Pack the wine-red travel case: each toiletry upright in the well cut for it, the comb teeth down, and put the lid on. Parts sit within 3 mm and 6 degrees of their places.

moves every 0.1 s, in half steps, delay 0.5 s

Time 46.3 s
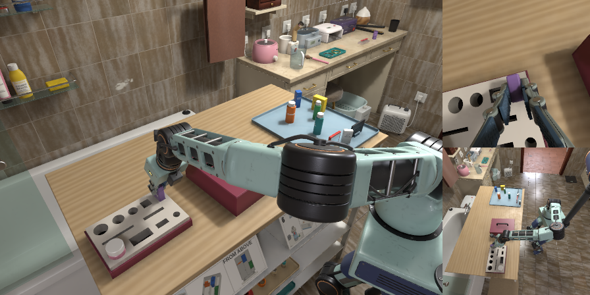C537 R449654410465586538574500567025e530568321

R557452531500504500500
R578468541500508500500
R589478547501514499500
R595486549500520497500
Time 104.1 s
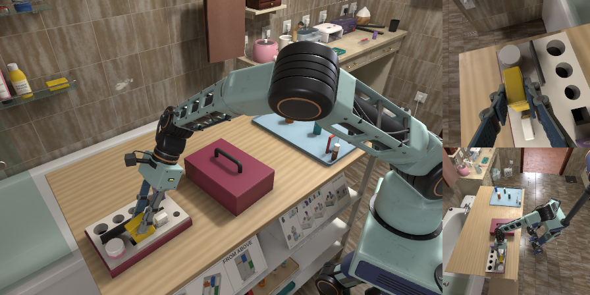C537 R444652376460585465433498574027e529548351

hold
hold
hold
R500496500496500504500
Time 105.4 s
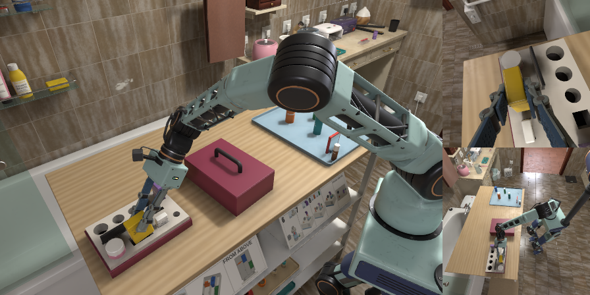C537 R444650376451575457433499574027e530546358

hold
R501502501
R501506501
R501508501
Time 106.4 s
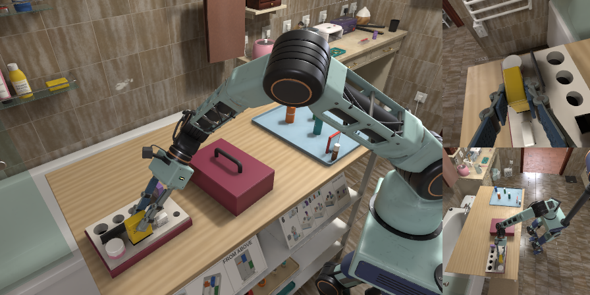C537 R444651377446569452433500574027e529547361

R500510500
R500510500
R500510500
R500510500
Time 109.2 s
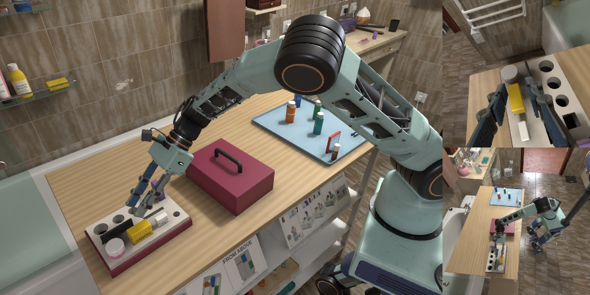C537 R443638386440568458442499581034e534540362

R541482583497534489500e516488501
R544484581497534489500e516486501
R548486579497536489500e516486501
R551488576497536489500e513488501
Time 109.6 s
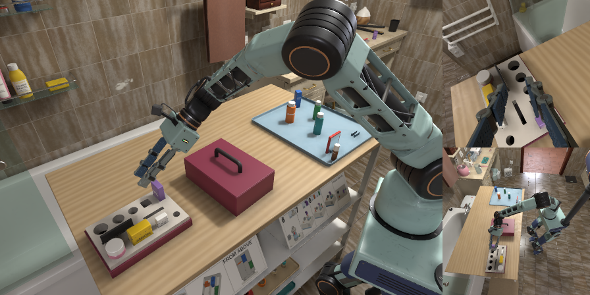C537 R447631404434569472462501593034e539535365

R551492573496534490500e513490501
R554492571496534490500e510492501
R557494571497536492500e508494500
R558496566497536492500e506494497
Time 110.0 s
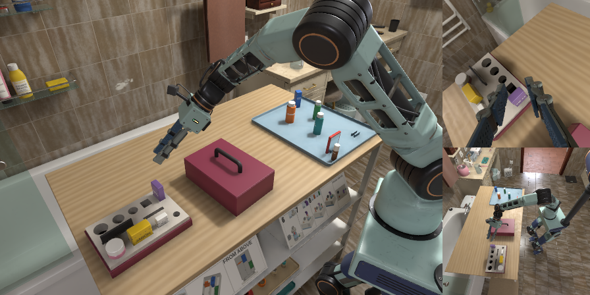C537 R456627423434574487488506599034e542532366

R561498564497536492500e504496499
R562498562497534492500e503498497
R565498559497534492500
R567498558497536492500
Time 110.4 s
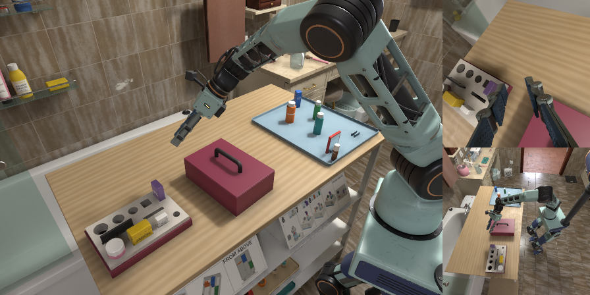C537 R468625439438579502515510598034e545530366

R567500555499536493500
R567500552499536493500
R558500541500530494500
R544502530499524496500e489508494
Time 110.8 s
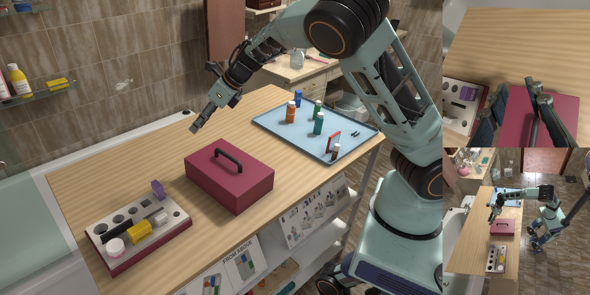C537 R482624453445582515541511590034e546529366

R525502517500514497500e489508494
hold
hold
hold
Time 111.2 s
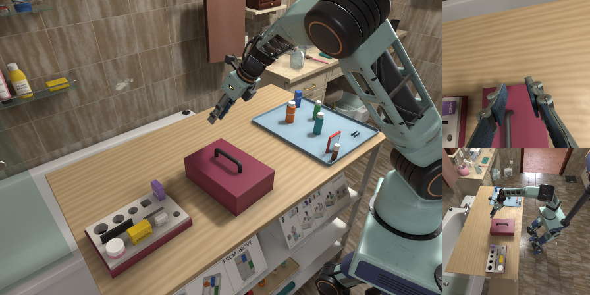C537 R498624465455585528566510575034e545529366

R503502500499502499500
R520508508497508497500
R547518521496522496500
R581530535492538494500
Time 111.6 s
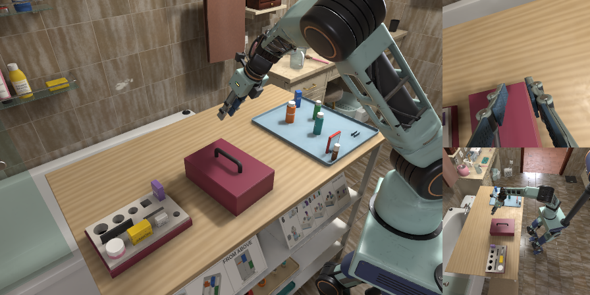C537 R501624467458585531571509570034e544530366

R612538544489552492500
R642542548489566489500
R667540545490578487500
R678532534493582487500
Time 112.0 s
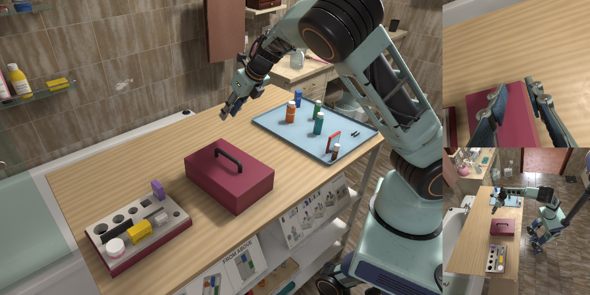C537 R506626469462587532576509564034e543531366

R690524522499588487500
R688516510501590487500e462554533
R671506498506584489500e469552534
R656498488508576489500e472550531
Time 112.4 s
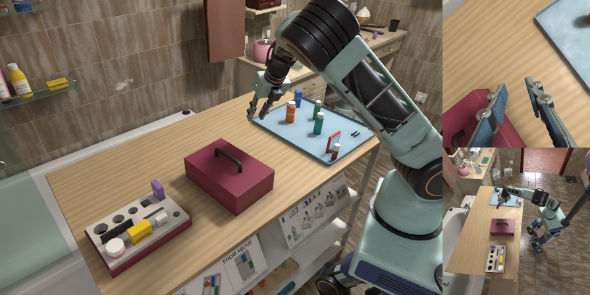C537 R536635479485592537597507522034e536538371

R630492483510564490500e476546527
R600492481508552491500e480540523
R569492484507536493500e486530514
R534496491504518496500e492518506
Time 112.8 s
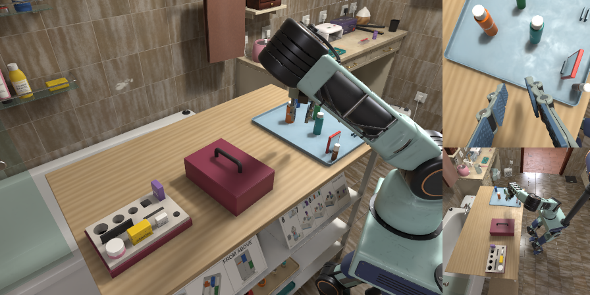C537 R576638481517591537591501458034e529549379

R513498499e494508500
Re497506500
R500500500
hold
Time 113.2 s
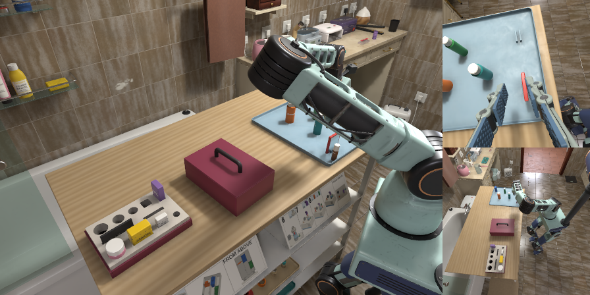C537 R598637478535588532568501426034e525556384

R497504500
R493516501500502497500
R492530500
R493548499500502500500
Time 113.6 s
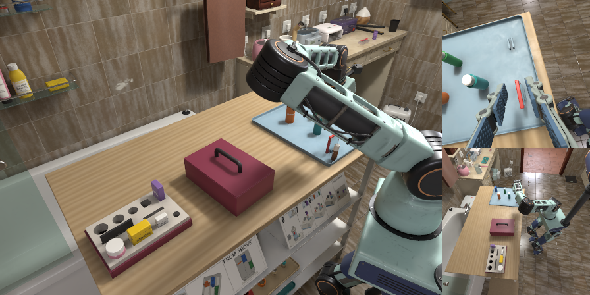C537 R600636477536588532565500424034e525557384

R499560499500504500500
R500562500
R499554499
R501536499
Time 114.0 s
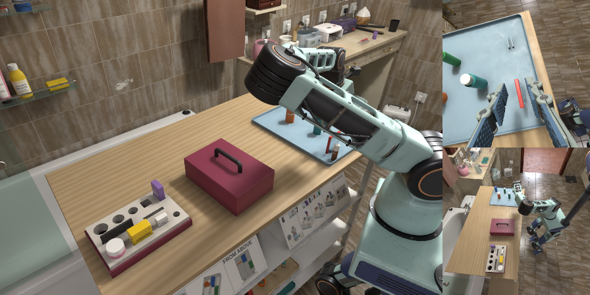C537 R599640477538587532565499424034e523560385

R500522500
R499516499
R500514500
hold
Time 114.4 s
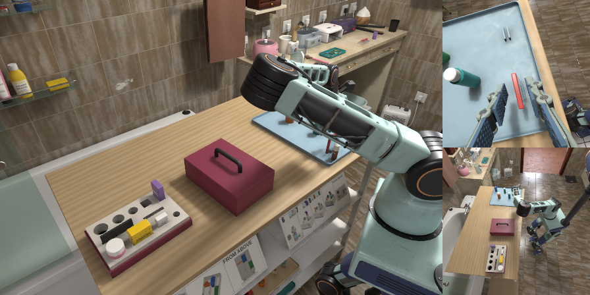C537 R598653477539587531563499423034e522565388

R500502500
R499500499500500500466
hold
R500502500
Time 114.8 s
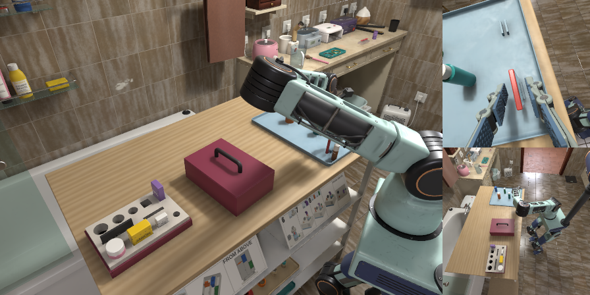C537 R598657477538587531564499423034e522566389

hold
hold
hold
hold
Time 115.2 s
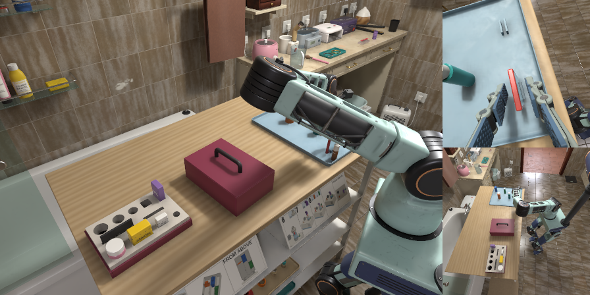C537 R598657477538587531564499423028e522566389

hold
R500484500
R499466499
R492440497500498500500
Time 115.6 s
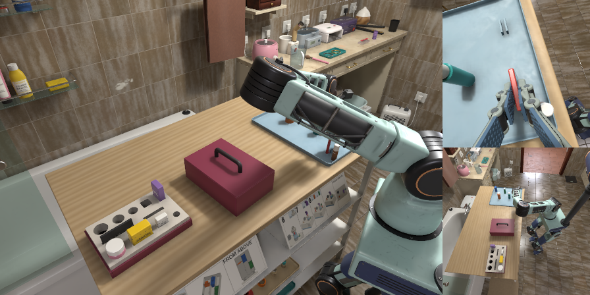C537 R598657477538587531564499423008e522566390

R480420492500492500500
R460416480500482500500
R445428470500474500500
R438446469500468500500
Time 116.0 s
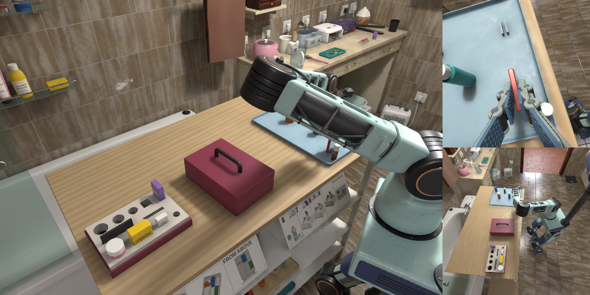C537 R598654477538587531564499423008e522565388

R438462469499464499500
R442472470499462499500
R443478472500462500500
R446482472500464500500
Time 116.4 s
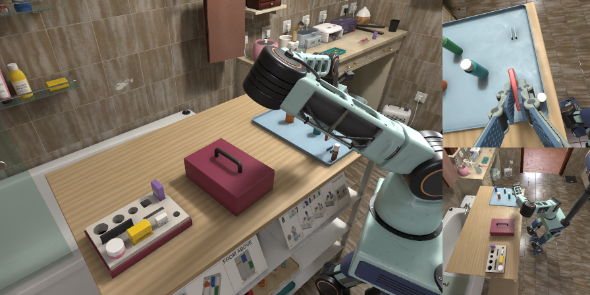C537 R590637473534587536573500431008e524556374

R445484473500464500500
R443486472500462500500
R445488470499464501500
R445490470499464501500
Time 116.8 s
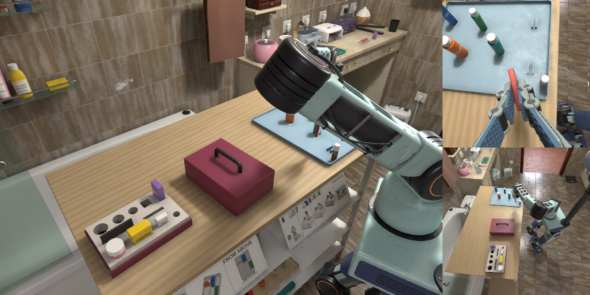C537 R577630466523587544589500454008e529547357

R443490472500464500500
R445492470500464500500
R443494469500462500500
R442494470499462501500
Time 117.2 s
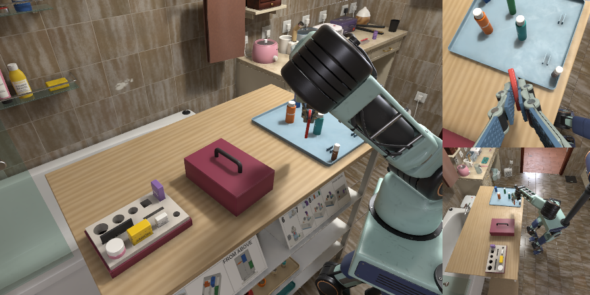C537 R565627460510587548598500480008e538540345

R442494470499462501500
R443494469501464501500
R443496469501464501500
R443498469499464501500
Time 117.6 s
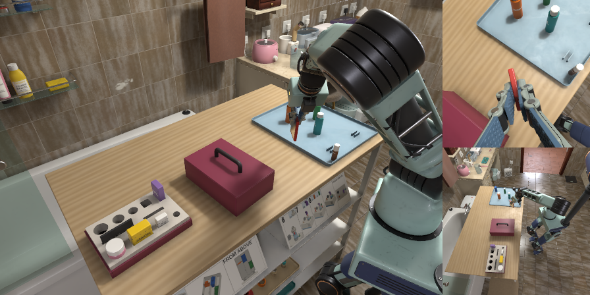C537 R553625454497587550600499508008e548534337

R442498470499462501500
R443498469500462500500
R442498468500462500500
R442498468499462501500
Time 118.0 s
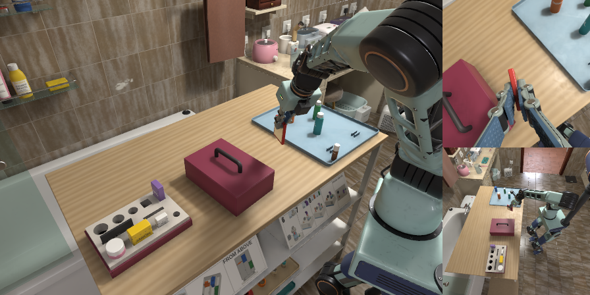C537 R540624447483587547594499535008e558528334

R445498470500464503500
R443500469500464503500
R445500468500464500500
R443500469500462500500
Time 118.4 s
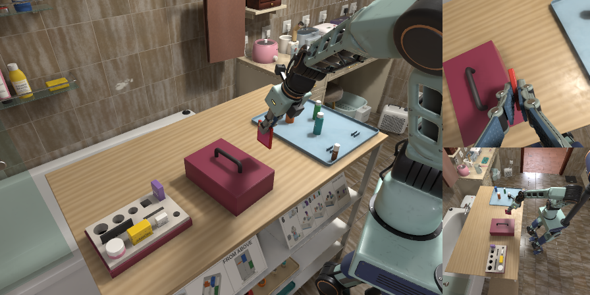C537 R527624440471587540580499561008e566522336

R443500469499462501500
R443500469499462501500
R445500468499464501500
R443502466499464501500
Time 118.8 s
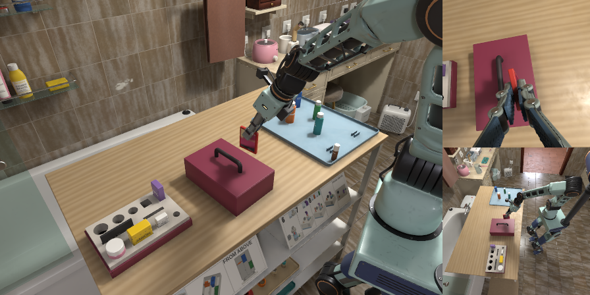C537 R515624433460587531560499580008e573517343

R445502468501462501500
R445502470501462501500
R445504468499464501500
R445506468499464501500
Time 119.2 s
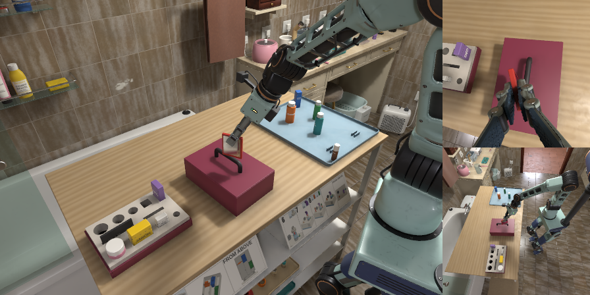C537 R503624426454587518535500594008e575515353

R446504469499464501500
R446504469499464501500
R443508469500462500500
R445508468501464501500
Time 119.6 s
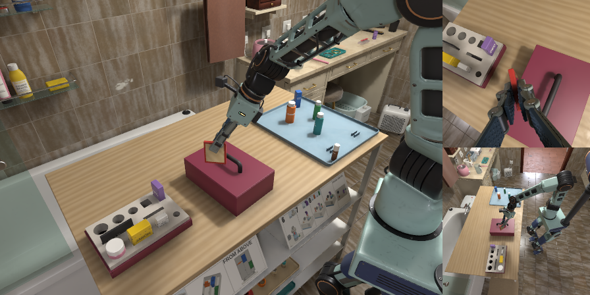C537 R490625420450587504507499600008e568517357

R446508469500464503500
R446510469499464501500
R443512469499464501500
R436516465499464501500
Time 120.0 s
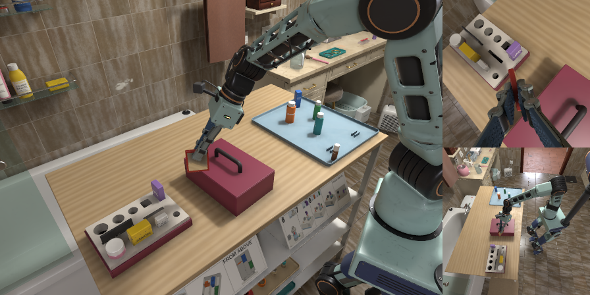C537 R478626413451587490479499598008e558521359

R431524459500464503500e441550509
R426538458500470503500
R431550459500478503500
R453558476499488501500
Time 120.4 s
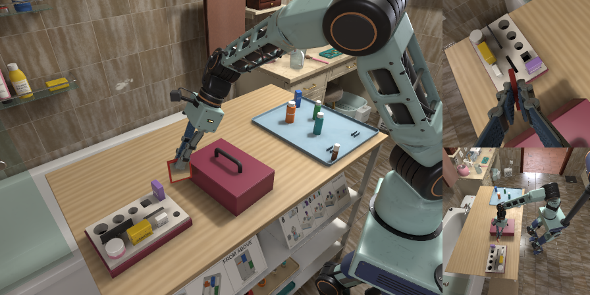C537 R466628406456587477453500588008e547528362

R479560490500496503500
R494546497
R500528500
R501512501
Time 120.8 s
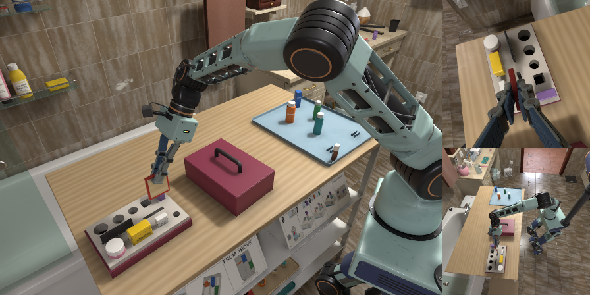C537 R450636397462587467434500575008e534540364

hold
hold
hold
R501504501
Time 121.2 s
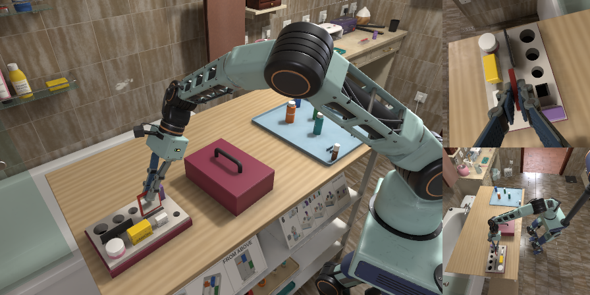C537 R447646395462586467432499574008e530545365

R503508503499502499500
R501510501
R501510499
R501512499
R500512500
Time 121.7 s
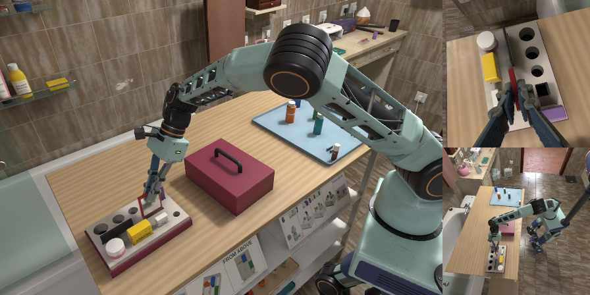C537 R447647396462586467432499574008e530546365

R500512500
R500510500
R500510500
R500510500
